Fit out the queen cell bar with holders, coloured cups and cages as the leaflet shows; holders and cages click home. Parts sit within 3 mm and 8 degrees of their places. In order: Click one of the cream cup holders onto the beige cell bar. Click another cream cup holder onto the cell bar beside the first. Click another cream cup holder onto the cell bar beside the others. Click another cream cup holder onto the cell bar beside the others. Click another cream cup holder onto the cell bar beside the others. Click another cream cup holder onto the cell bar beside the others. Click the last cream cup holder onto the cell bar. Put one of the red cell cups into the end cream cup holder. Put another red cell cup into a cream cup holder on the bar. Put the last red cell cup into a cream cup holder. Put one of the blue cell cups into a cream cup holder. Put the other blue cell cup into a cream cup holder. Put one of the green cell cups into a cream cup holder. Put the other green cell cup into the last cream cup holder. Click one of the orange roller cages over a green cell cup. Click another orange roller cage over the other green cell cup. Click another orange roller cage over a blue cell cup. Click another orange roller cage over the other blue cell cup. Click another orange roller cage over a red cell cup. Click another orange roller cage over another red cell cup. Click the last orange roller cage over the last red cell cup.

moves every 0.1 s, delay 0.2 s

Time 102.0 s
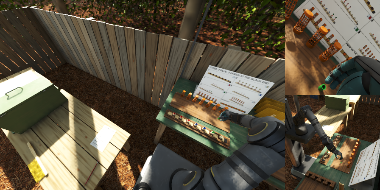C551 R651669334501600503551497586020t513523604i519556605m506556605e590573269

R504520503
hold
hold
R500501499
hold
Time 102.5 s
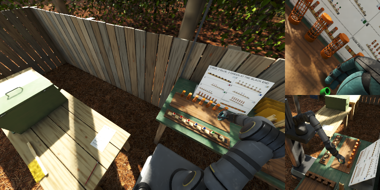C551 R653675335502600503552497585020t513523604i519556605m506556605e594580271

Rt500501500i501498500m500498500
Rt500504500i501495500m500495500
Ri500495500m500495500
Rt500504500i500495500m500494500
Rt500504500i500495500m500494500
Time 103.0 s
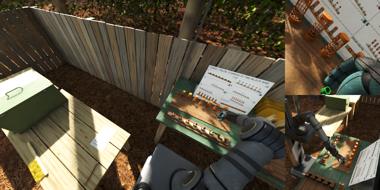C551 R653675335502600503552497585012t513526604i520552605m506551605e594580271

Ri500495500m500494500
Rt500504500i500494500m500494500
Rt500499500i500494500m500499500
Rt500503499i499498499m500498499
Rt500507498i499498498m499497498
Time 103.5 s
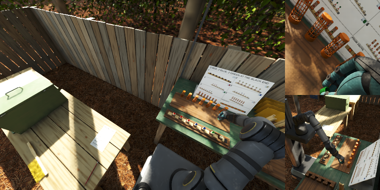C551 R653675335502600503552497585005t513528605i521546606m506546606e594579271

R500499500t500506498i499500498
R500492499m500498499
R498482497
R493473486t500503499
R486468472
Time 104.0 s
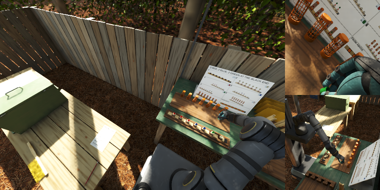C551 R653673335502600503552497585004t513529604i520547605m505546606e593578271

R480471458
R475478448t500505499
R472486444i499498500e488467452
R471491442e487473451
R472497446e488479455
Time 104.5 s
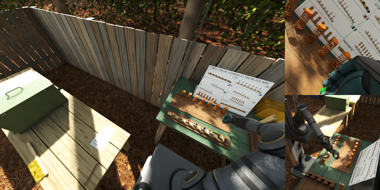C551 R644662318502600503552496585005t513529604i520547605m506546606e589563256

R475501451i500497499m499497498
R481507463
R487511475
R493511487
R496507494
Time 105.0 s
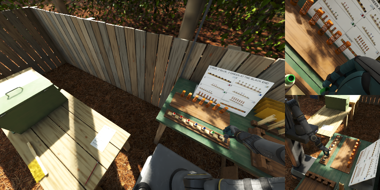C551 R635662299502600503552496585004t513529604i520546605m505545605e585557240

hold
hold
hold
R501502501
R501504501
R501505501
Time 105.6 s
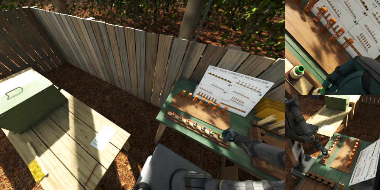C551 R634664298502600503552497585004t513529604i520546605m505545605e586557240

R500505500
R500505500
R500504500m500498499
hold
R500501500
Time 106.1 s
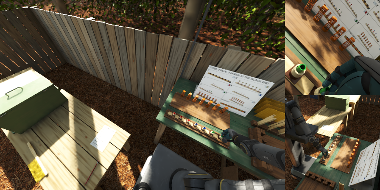C551 R634666298502600503552497585004t513529604i520546605m505545605e587558241

hold
hold
hold
R500501500t500503500i499499500m500499500
Rt500499500i500499500m500499500
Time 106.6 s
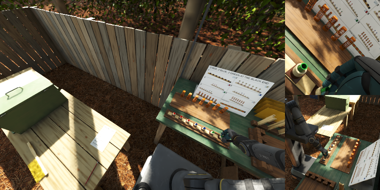C551 R634667298502600503552497585004t513529604i520546605m505545605e587558241

Ri500501500m500501500
Rt500498500i500502500m500502500
Rt500498500i500503500m500503500
R500498501t500497500i500503500m500503500
R500489501t500492500i500509500m500510500
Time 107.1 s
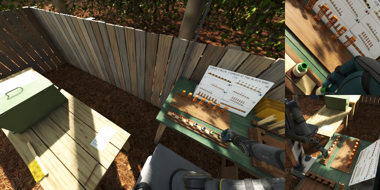C551 R634667298502600503552497585008t513527605i520548606m505547605e587558241

R501478501t500489500i500513500m500513500
R504463503t500492500
R506453508
R512450520
R518453532
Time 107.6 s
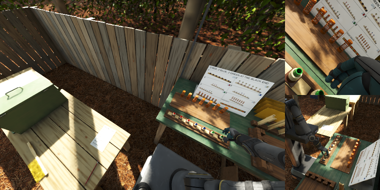C551 R635656299502600503552496586032t512517605i520562606m505561605e580554241

R526461543
R531470550
R534481555
R535489557
R536497558
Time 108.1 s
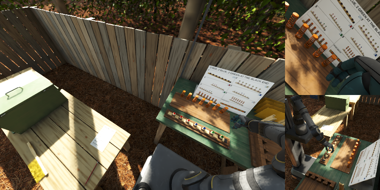C551 R645640316501600503552497586033t512516605i520562606m505562605e578555253

R536503558
R535512557
R533522554
R527535545
R521547534
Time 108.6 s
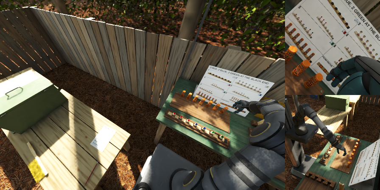C551 R659641339501600502552498586033t512516605i520562606m505562605e590573270

R512551520
R507550509
R503541502
R501531500
R500518499
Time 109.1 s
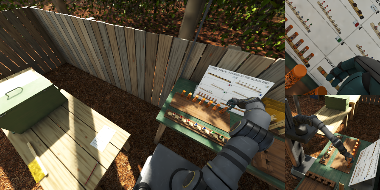C551 R666662350502600502552497586033t512516605i520562606m505562605e596592277

hold
R500503499
hold
hold
R500499500t500503500i500497500m500497500
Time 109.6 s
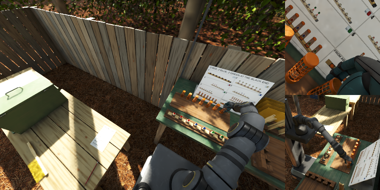C551 R666667350502600503552497585033t512516605i520562606m505562605e597595277

R500498500t500506500i500494500m500495500
Rm500495500
Rt500505500i500494500m500495500
Rt500505500i500494500m500495500
Ri500494500m500495500
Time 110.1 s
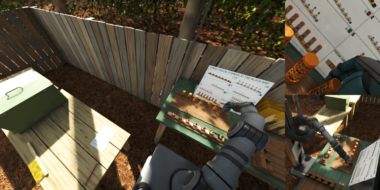C551 R666666350502600503552497585022t513522605i520556606m505556605e597594277

Rt500501499i499498499m500499499
Rt501509497i499496498m500496498
Rt502517494i498493497m500493496
R500498500t502521493i498490497m500491496
R500490500
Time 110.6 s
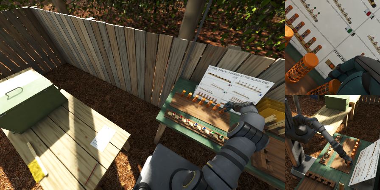C551 R666666350502600503552497585018t513523604i520554605m505554605e597594277

R499480498
R493470488
R485466475
R477469461
R471476452
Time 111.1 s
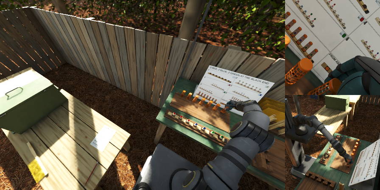C551 R664658347502600503552496585017t513524604i520554605m505554605e595585275

R467484447
R466489445
R466492444
R466495444
R466497445
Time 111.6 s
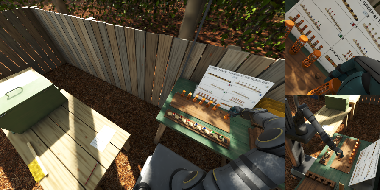C551 R651650325503600504552496585017t513524604i520554605m505554605e588563257

R467500446
R470502450e479482466
R474505456e482487472
R481509468e490494479
R488512479e499500484
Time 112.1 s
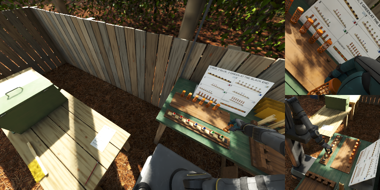C551 R637650303503600503552496585017t513524604i520554605m505554605e579553241

R494510490
R498506496
hold
hold
hold
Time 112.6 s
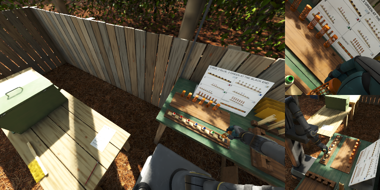C551 R634653298502600503552497585017t513524604i520554605m505554605e579553236

hold
R500502500
R500505501
R500507501
R500507501
R500507500
R500507500
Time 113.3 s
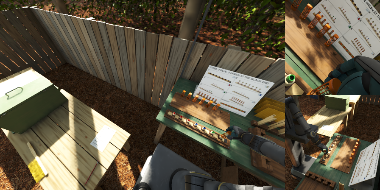C551 R634655298502600503552497585017t513524604i520554605m505554605e581554235

R500507500
R500506500
R501506500
R501507501
R501507501
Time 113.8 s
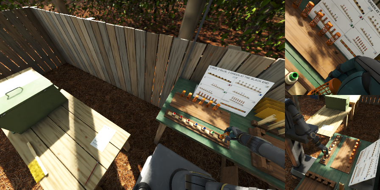C551 R634658298502600503552497585017t513524604i520554605m505554605e584556233

R501507500
R500506500
R500507500
R500507500t501519494
R500507500
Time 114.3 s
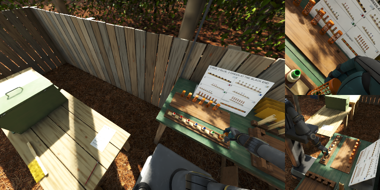C551 R634661298502600503552497585017t513524604i520554605m505554605e588559231

R500508500
R500509500
hold
hold
hold
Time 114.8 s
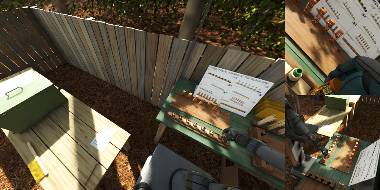C551 R634662298502600503552496585017t512524604i520554605m505554604e590561229

R500505501t502514496i499492498m500493498
R500502501t501505499i500497499m500498499
R500501501t500499500i500501500m500501500
R500498500t500499500i500501500
R500489500t500498500i500502500m500502500
R500477500t500498500i500502500m500502500
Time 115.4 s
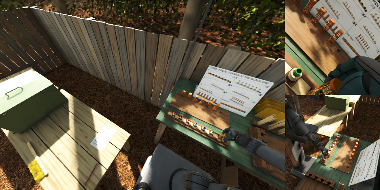C551 R634662298502600503552496585019t512523604i520555605m505555604e589560230

R501460503t500495500i499507500m500506500
R502449508i500506500
R508448523
R513455539
R518468553m500501501
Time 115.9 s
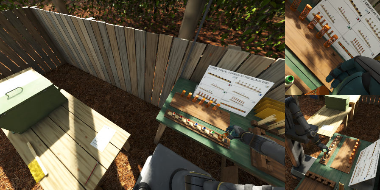C551 R634649299502600503552496585030t512518604i520561605m505561605e574551240

R521480561
R522490564
R522497566
R522503566
R522509566
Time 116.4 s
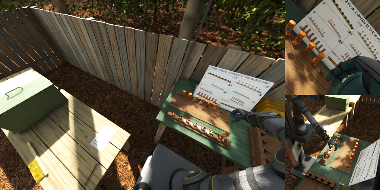C551 R643637325501600502552497586032t512517604i520562605m505562606e579556254

R521518564
R520526560
R517539550
R513548538
R508553523
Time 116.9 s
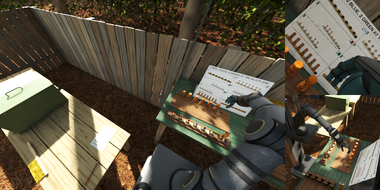C551 R651643349501600502552498586032t512517604i520562605m505562606e588574273

R504550510
R501541503
R501531499
R501518499
hold
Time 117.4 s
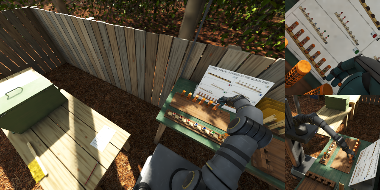C551 R654664357502600503552497586032t512517604i520562605m505562606e593588279

R500502500
hold
hold
Rt501504501i500495500m500494500
hold
Rt500504500i500494500m500494500
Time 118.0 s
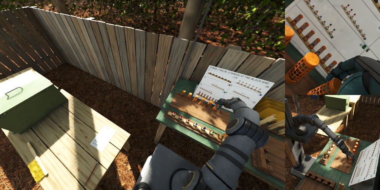C551 R654666357502600503552497585032t512517604i520562605m505562606e593589279

Rt500505500i500494500m500494500
Rt500505500i500494500m500494500
Rt500502500i500494500m500496500
Rt500504499i499498499m500497499
Rt501513496i499495498m500494497
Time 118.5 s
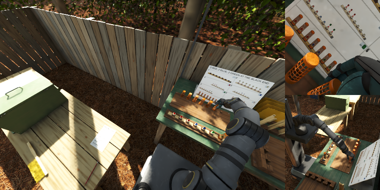C551 R654666357502600503552496585019t513521605i521553606m505553606e593589279

Rt502521493i498492497m500491495
Rt502522493i499491497
R500494499t502521493i498489497m499489496
R500485499m499489496
R496475493
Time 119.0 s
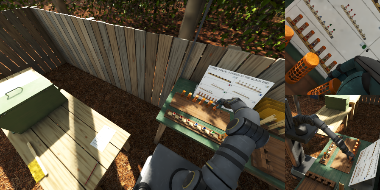C551 R654666357502600503552497585017t513523604i520553605m506553605e593589279

R489468482
R481467468
R474472457
R470480449
R467486446
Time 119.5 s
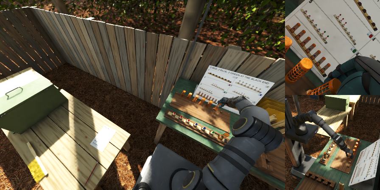C551 R649654349502600504552496585017t513523604i520553606m505552606e589573271

R466490444
R466493444
R466496444
R467499445
R469502448
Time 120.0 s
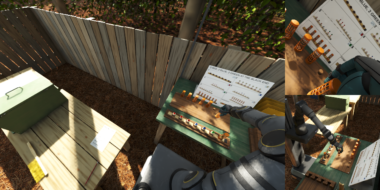C551 R634650325502600504552496585017t513523604i520553606m505552606e581557253

R472504453
R477507462
R484510474
R491510485
R497507494
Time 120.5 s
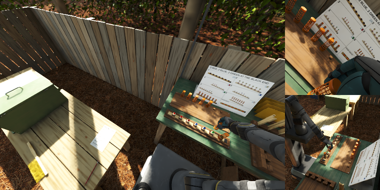C551 R624651308502600503552496585017t513523604i520553606m505552606e576552237

R499503498
Rt501521493m500490496
hold
hold
R501501501
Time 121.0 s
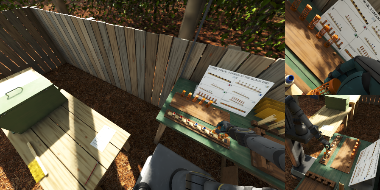C551 R622654305502600503552496585017t513523604i520553606m505552606e577552235

R501504501
R501506501
R501507501
R500507501
R500507501
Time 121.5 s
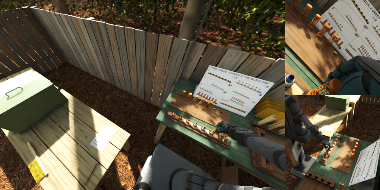C551 R622655305502600503552496585017t512523604i520553606m505553606e579553235

R500507500
R501507500
R500507500
R500507500
R500506500
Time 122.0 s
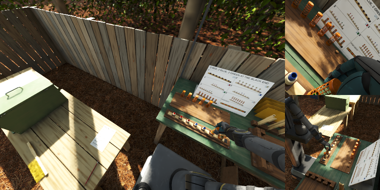C551 R622658305502600503552497585017t512523604i520553606m505553606e582555235

R501507500
R501507500
R501507500
R500507501
R500507501
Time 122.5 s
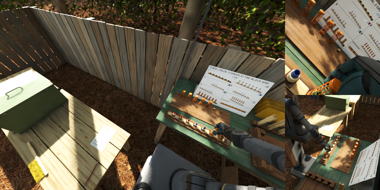C551 R622661305502600503552497585017t512523604i520553606m505553606e585557235

R500507500
R500509500
hold
hold
hold
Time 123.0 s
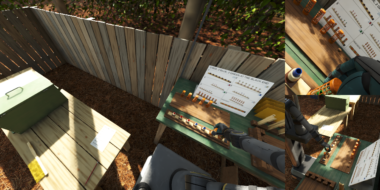C551 R622663306502600503552496585016t512523604i520553606m505552606e587558235

R500505500t502515496i499493498m500493497
R500502500t500504499i500498499m500498499
R500501500t500499500i500501500m500501500
R500498500t500499500i500501500m500501500
R500489500t500498500i500502500m500502500
R500477501t500498500i500502500m500502500
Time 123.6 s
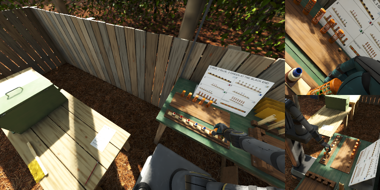C551 R622662305502600503552496585020t512521605i520554606m505554606e586557235

R501460503t500494500i499507500m500507500
R503449507i500507500m500507500
R508449522t501497500
R513456539
R518468554
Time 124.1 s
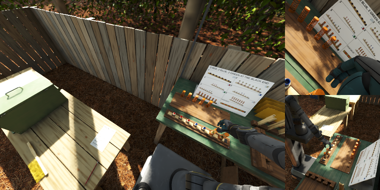C551 R623646308502600503552496585033t512516605i520562606m505561606e572550238

R521479561
R522490564
R522497566
R522504566
R521510565
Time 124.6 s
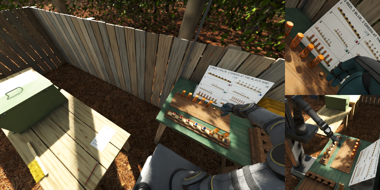C551 R631637333501600503552497585033t513516605i520562606m505562606e576555254

R521518563
R520526560
R517538550
R513548539
R508553523
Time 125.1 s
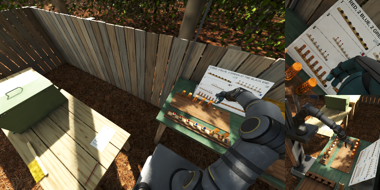C551 R641647360501600502552498585033t513516605i520562606m505562606e585572274

R504551510
R501542502
R500531500
R500518500
hold
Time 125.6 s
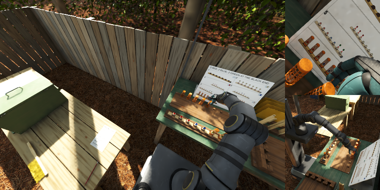C551 R642664365502600503552497585033t513516605i520562606m505562606e589586281

hold
hold
hold
Rt500506500i500494500m500494500
hold
Ri500494500m500494500
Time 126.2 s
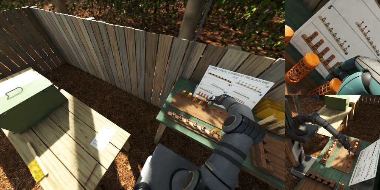C551 R642666365502600503552496585028t513519605i520560606m505560606e590587281

Rt500505500i500493500m500494500
Rt500504500i500494500m500494500
Rt500499500i500493500m500499500
Rt500505499i499497499m500497499
Rt501514496i499495498m500494497
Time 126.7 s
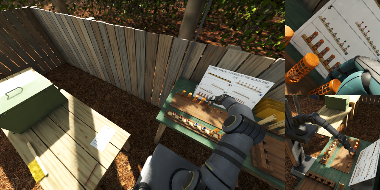C551 R642666365502600503552496585019t513521605i521553606m505554606e590587281

Rt502517495i499495497m500493497
Ri499494498
R500494499t501516496i498492498m500492497
R500485499t501515496
R496474493i498491497
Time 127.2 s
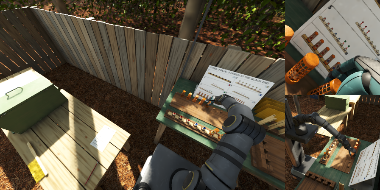C551 R642666365502600503552497585017t513523604i520553606m505553606e589587281

R490467482
R481467468
R474473456t501518494m500491496
R469480449t502520494i499490497m500490496
R467486445t502521493
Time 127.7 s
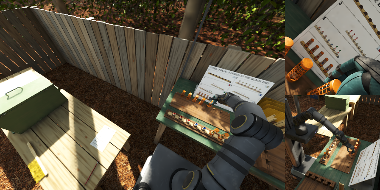C551 R635654354502600504552496585017t513523605i520552606m506553606e585572274

R466490444
R467494444i498490496m499489495
R467496444
R467499445
R468501448
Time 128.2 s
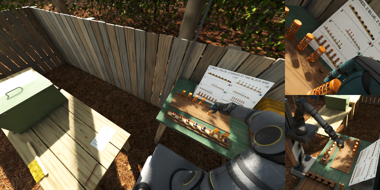C551 R622650333502600504552496585016t513523605i521552605m506553605e576555256

R472504453
R478507462
R485511473
R491511485
hold
